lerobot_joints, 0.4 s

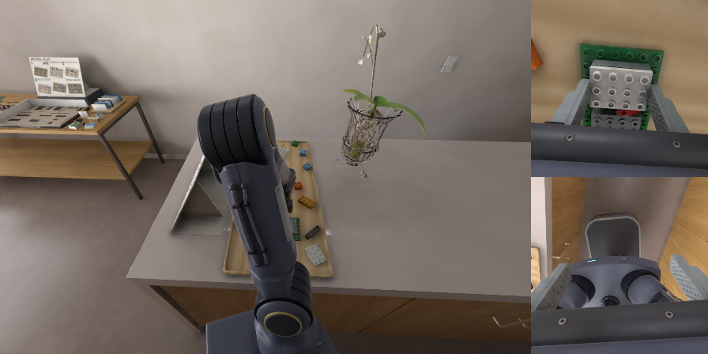R joints -41 18 1 59 -17 115 36, 367 -79 446, 0 0 -100, 0 -100 0, 110. L joints -21 -8 -88 127 -27 37 113, 133 476 47, -1 0 -100, 30 95 0, 63. Torso joints 581. Base. Head 76 44. Camera -10 79 679, 17 70 -70, 97 -24 0
{"right_j1.pos": -41.0, "right_j2.pos": 18.2, "right_j3.pos": 0.9, "right_j4.pos": 59.4, "right_j5.pos": -16.7, "right_j6.pos": 115.1, "right_j7.pos": 36.4, "right_grip.pos": 100, "left_j1.pos": -20.7, "left_j2.pos": -8.4, "left_j3.pos": -88.4, "left_j4.pos": 127.1, "left_j5.pos": -26.6, "left_j6.pos": 37.1, "left_j7.pos": 112.6, "left_grip.pos": 57, "t1.pos": 580.7, "forward.pos": 0.0, "left.pos": 0.0, "turn_left.pos": 0.0, "pan.pos": 76.0, "tilt.pos": 44.1}

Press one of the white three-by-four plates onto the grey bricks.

{"right_j1.pos": -41.0, "right_j2.pos": 18.5, "right_j3.pos": 0.9, "right_j4.pos": 58.9, "right_j5.pos": -16.7, "right_j6.pos": 115.4, "right_j7.pos": 36.4, "right_grip.pos": 100, "left_j1.pos": -33.8, "left_j2.pos": -10.4, "left_j3.pos": -101.4, "left_j4.pos": 127.7, "left_j5.pos": -30.9, "left_j6.pos": 35.0, "left_j7.pos": 116.2, "left_grip.pos": 48, "t1.pos": 579.3, "forward.pos": -0.1, "left.pos": 0.0, "turn_left.pos": 0.0, "pan.pos": 75.9, "tilt.pos": 44.0}
